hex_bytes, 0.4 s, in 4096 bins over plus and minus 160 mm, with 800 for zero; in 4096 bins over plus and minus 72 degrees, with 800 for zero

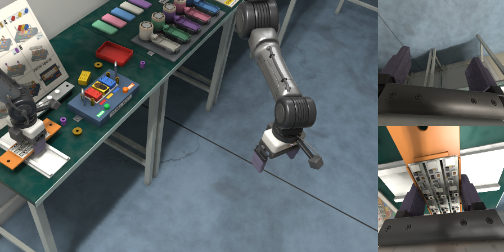R -355 980 745, 1 100 0, 86 0 -51, 58. L 319 810 623, 0 100 0, -88 0 -48, 94. Base. Camera 1022, 9 75 66, 99 -12 0

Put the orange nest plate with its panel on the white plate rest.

7F9801857800800807803800800800800800800000800800800
